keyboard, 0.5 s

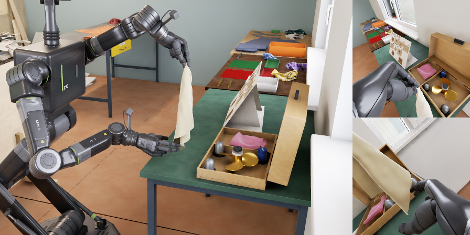R -9 665 1448, 84 26 47, 49 0 -87, 80, tips 15 -1 124, 23 95 125, 6 94 125, -10 41 66, -21 39 59. L 39 345 1448, 36 91 -23, -55 0 -83, 0, tips 16 -43 125, 26 -51 126, 8 -49 126, -10 -43 56, -22 -42 51. Base. Camera 1556, 1 36 93, 100 -2 0

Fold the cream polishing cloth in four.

R> d11 f3 w5
